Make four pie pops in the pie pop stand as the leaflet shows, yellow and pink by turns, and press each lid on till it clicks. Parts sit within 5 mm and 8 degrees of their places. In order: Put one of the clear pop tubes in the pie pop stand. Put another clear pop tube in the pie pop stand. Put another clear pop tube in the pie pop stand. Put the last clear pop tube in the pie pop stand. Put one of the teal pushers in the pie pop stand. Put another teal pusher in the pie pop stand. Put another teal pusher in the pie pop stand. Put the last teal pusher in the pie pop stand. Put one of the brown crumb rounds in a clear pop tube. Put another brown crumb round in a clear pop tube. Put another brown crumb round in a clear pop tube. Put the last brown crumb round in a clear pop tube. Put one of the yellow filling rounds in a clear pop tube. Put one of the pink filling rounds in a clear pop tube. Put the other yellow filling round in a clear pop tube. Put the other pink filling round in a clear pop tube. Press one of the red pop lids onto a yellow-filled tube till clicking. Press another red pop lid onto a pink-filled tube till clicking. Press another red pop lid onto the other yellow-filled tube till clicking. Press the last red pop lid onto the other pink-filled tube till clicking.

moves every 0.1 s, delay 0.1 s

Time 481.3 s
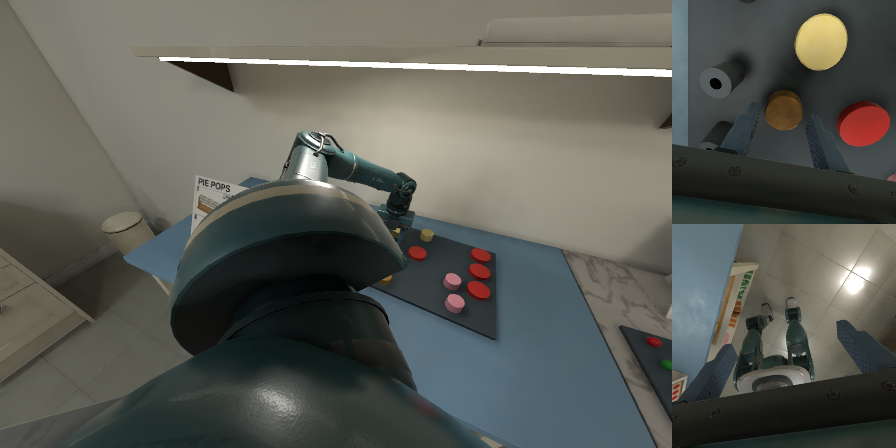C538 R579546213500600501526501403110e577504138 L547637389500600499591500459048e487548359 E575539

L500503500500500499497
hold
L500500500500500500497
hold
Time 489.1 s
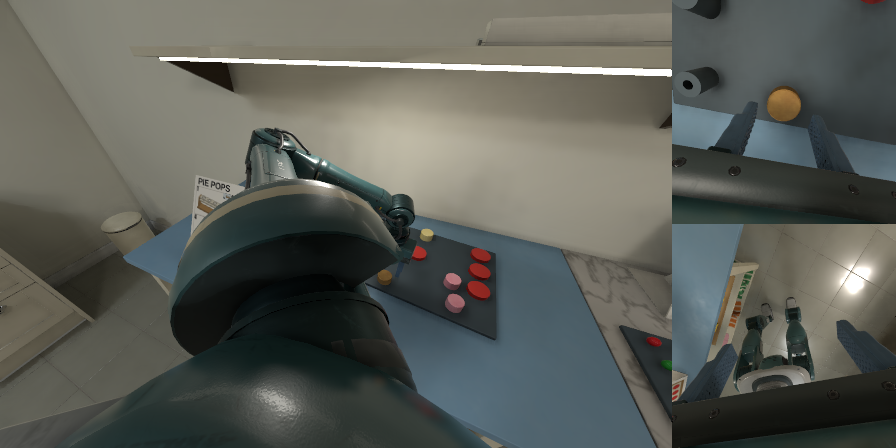C538 R579546213500600501526501403110e578504138 L537629352502600505587500451057e466545356 E575539

L500506501500500500497
L501513501500500500496
L500519501500500500497
L500521500
L500516500500500500497
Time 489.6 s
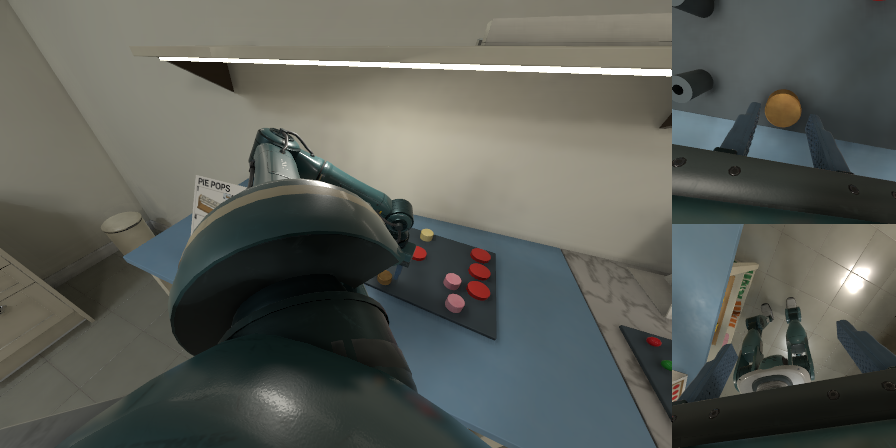C538 R579546213500600501526501403110e578504138 L537635353502600505587500451051e470545357 E575539

L501508500
L500502500500500500497
hold
L500500500500500500497
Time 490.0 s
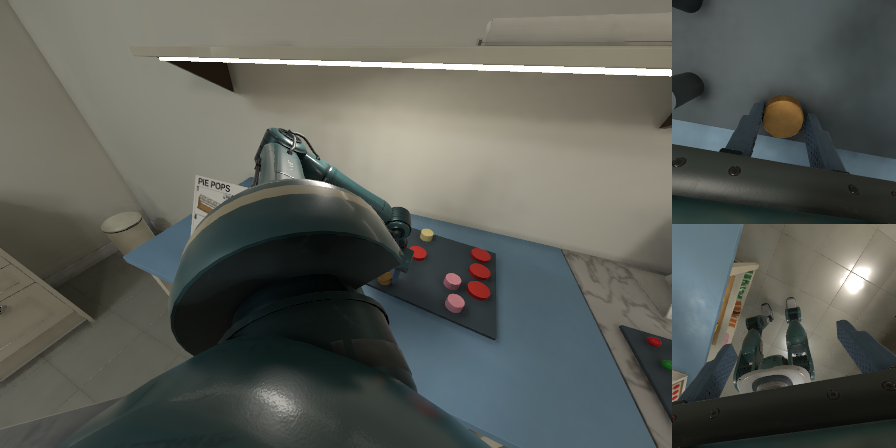C538 R579546213500600501526501403110e578504138 L537638353502600505587500451045e471545357 E575539

L500500500
L500500500500500500497
hold
hold
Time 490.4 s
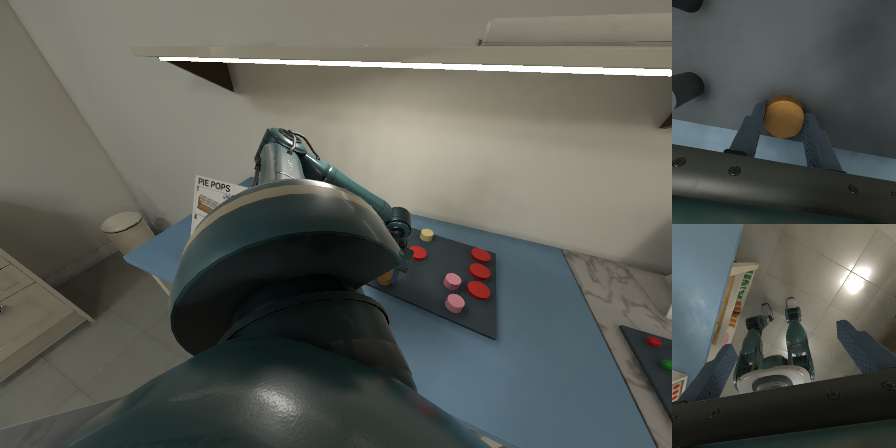C538 R579546213500600501526501403110e578504138 L537638353502600505587500451039e471545357 E575539

L500500500500500500497
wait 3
L500499500500500500497
L500498500
L500496500
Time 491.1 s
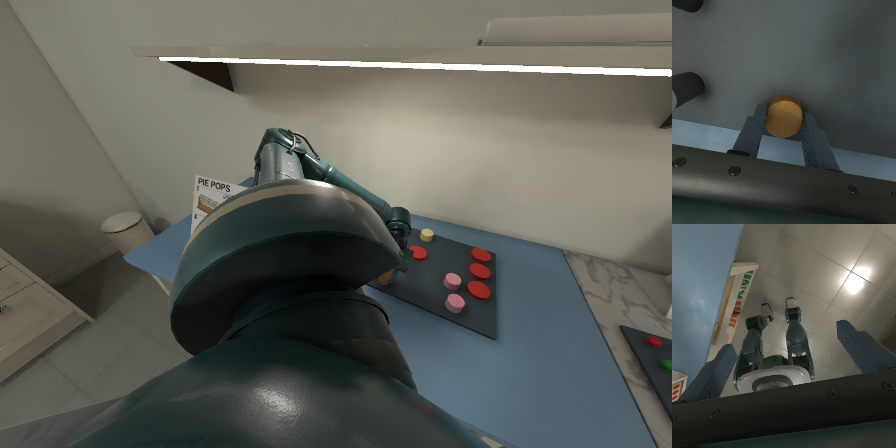C538 R579546213500600501526501403110e578504138 L537638353502600505587500451036e471545357 E575539

L498489502
L495481506
L488473515500499500497
L480469523500498500496
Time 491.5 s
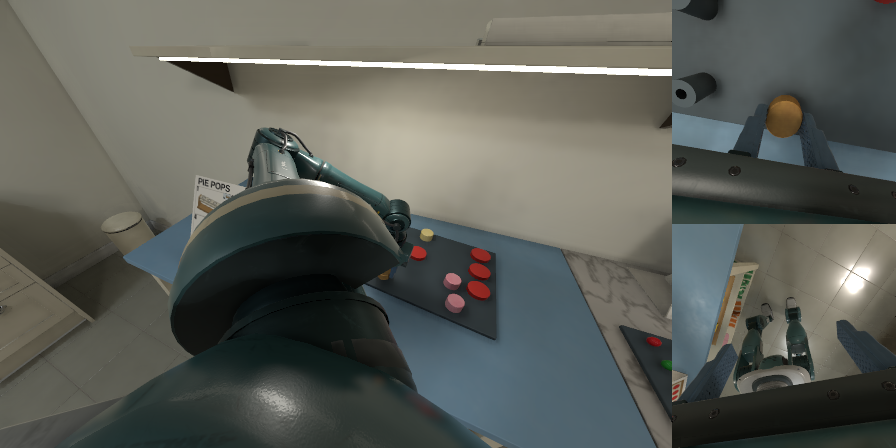C538 R579546213500600501526501403110e578504138 L535631355502600505587500451035e465544355 E575539

L474468529500495500508e465501485
L472469532500493501508e468504485
L471470534500491501500
L471471535500491501500
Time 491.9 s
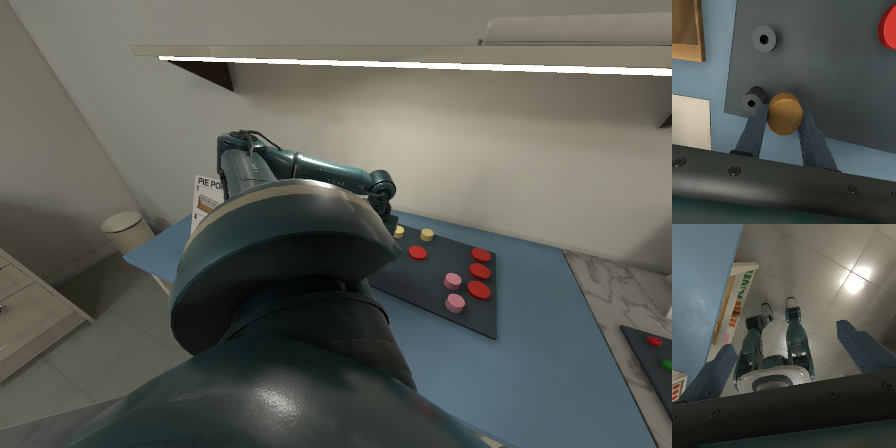C538 R579546213500600501526501403110e578504138 L524617368502600504591500459034e451545349 E575539

L471471534500492500500
L471470534500492500500e485501490
L471470534501492501500e487503491
L472472534501491501500e493502495
